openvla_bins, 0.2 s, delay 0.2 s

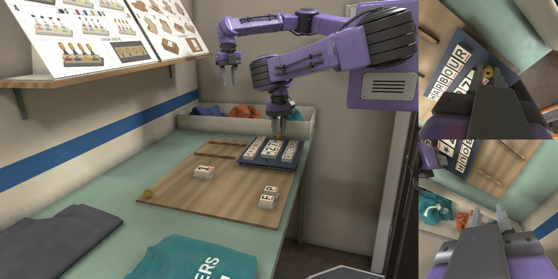R 82 -235 1201, 5 94 33, -96 14 -25, 36. L 283 -30 1184, 5 94 33, 99 -8 7, 24. Base. Camera 452, -5 -94 -33

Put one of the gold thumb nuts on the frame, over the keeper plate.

128 128 128 128 128 128 98 128 130 129 131 178 146 41 128 128 128
